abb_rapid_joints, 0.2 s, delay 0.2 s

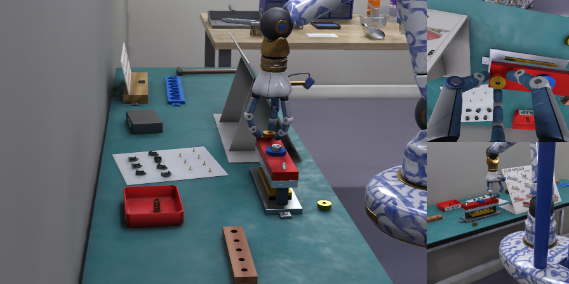R joints 52 15 50 107 -13 63 -57, 459 -62 114, 1 0 -100, 50 87 0, 35, tips 0 -25 147, 22 13 146, -22 13 146. Torso joints 398. Base. Camera 948 1368 623, -23 -91 -34, -97 23 2
MoveAbsJ [51.6,15.2,49.9,107.0,-13.2,63.0,-57.1], vmax, fine, tool0;
g_MoveTo 34.7;
Set_thumb [0.0,-25.3,146.7];
Set_index [22.0,12.5,146.3];
Set_middle [-22.0,12.8,146.4];
Set_torso [398.4];
Set_base [0.0,0.0,0.0];

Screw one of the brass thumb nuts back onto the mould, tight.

MoveAbsJ [59.8,19.1,61.2,106.7,-18.8,64.6,-106.5], vmax, fine, tool0;
g_MoveTo 34.8;
Set_thumb [0.0,-25.3,146.2];
Set_index [21.3,11.9,146.4];
Set_middle [-22.2,12.8,146.4];
Set_base [0.0,0.1,0.0];
